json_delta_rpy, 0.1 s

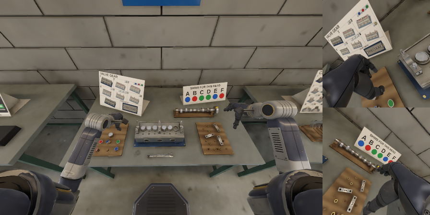R 467 -390 247, 0 0 -100, 100 0 0, 96, tips 15 -12 123, 21 106 124, 4 106 125, -13 107 122, -28 104 102. L 477 256 152, 0 1 -100, -100 -1 0, 25, tips 15 -19 124, 15 -75 125, 6 -44 74, -10 -40 66, -22 -39 60. Base. Head 0 49. Camera 111 -1 743, 66 0 -75, 0 -100 0

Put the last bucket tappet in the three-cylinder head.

{"left": {"position": {"x": 0.0, "y": 20.0, "z": -10.2}}}
